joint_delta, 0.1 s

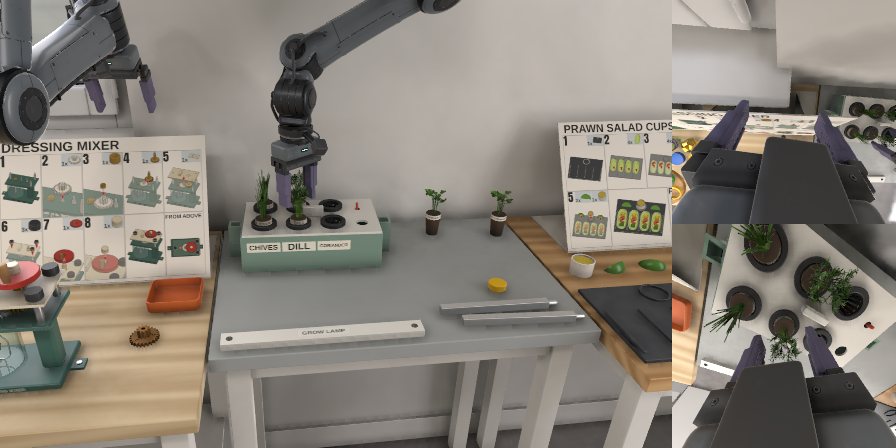R joints 58 21 -113 95 -58 -33 116, 294 -81 157, 0 0 -100, 71 -71 0, 58. L joints -21 6 -6 132 35 -91 -27, 356 270 332, 34 0 -94, 0 -100 0, 94. Torso joints 708. Base. Camera -758 -154 617, 89 -1 -45, 0 -100 1

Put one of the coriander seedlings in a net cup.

R503502503508493500506500 B500500500
